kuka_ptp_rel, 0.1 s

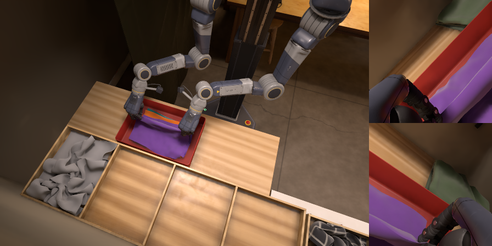R joints 17 10 25 89 21 -65 -41, 460 -410 110, 6 -1 -100, 99 -10 6, 0, tips 16 38 124, 25 48 125, 6 46 124, -10 43 56, -22 42 51. L joints -33 29 -31 66 -18 -66 54, 455 -165 111, 6 -1 -100, -97 24 -6, 0, tips 15 -41 124, 23 -43 123, 6 -49 126, -10 -43 56, -22 -41 51. Torso joints 711. Base. Camera 890 0 1092, -43 -17 -89, -34 94 -1

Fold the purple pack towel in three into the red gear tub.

R: PTP_REL {A1 0.30, A2 -1.07, A3 0.22, A4 -0.34, A5 0.45, A6 0.23, A7 -0.74}
L: PTP_REL {A1 -0.55, A2 -0.87, A3 -0.17, A4 -0.28, A5 -0.27, A6 0.17, A7 0.97}
